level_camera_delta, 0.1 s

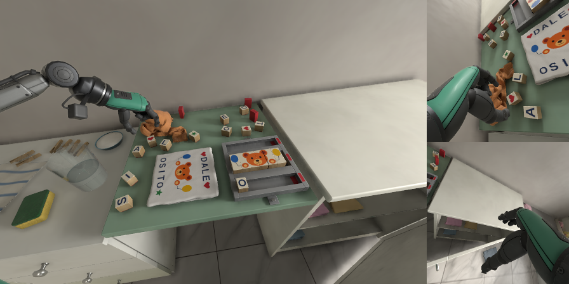R 453 65 33, 0 100 0, 24 0 97, 96, tips 15 -12 123, 21 106 124, 4 106 125, -13 107 122, -28 104 102. L -240 298 393, -8 98 16, -90 0 -43, 37, tips 15 -11 124, 15 -82 125, 6 -44 74, -10 -40 66, -21 -39 60. Base. Head 15 28. Camera 377, -5 69 72, 100 7 0

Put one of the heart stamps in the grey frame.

R500500500 L500509500500500500495t500496500i500505500m500500500r500500500l500500500 B500500500
